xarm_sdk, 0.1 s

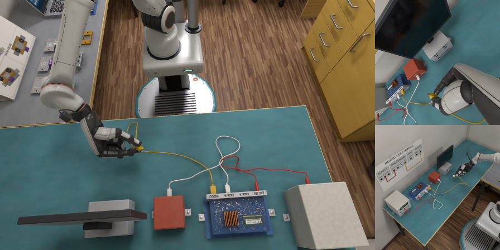R 611 -104 141, 11 92 -38, 57 -37 -73, 0, tips 21 53 176, 23 80 178, 10 64 90, -14 61 80, -31 60 72. Base. Camera 885 90 841, -44 -1 -90, 7 100 -4
arm.set_servo_cartesian([611.4, -103.8, 140.9, -117.4, -34.6, 9.6])
arm.set_gripper_position(0)
arm.move_thumb(21.3, 53.5, 175.6)
arm.move_index(23.2, 79.8, 177.6)
arm.move_middle(9.6, 63.9, 89.5)
arm.move_ring(-14.5, 60.7, 79.7)
arm.move_little(-31.2, 59.7, 72.2)
base.move(0.0, 0.0, 0.0)

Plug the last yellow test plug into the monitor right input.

arm.set_servo_cartesian([618.5, -123.6, 141.2, -111.4, -29.5, 0.4])
arm.move_thumb(25.1, 71.5, 169.5)
arm.move_index(26.1, 61.2, 170.6)
arm.move_middle(9.5, 63.2, 89.8)
arm.move_ring(-14.4, 60.6, 80.1)
arm.move_little(-30.6, 59.5, 72.5)
base.move(-0.1, 0.0, 0.0)
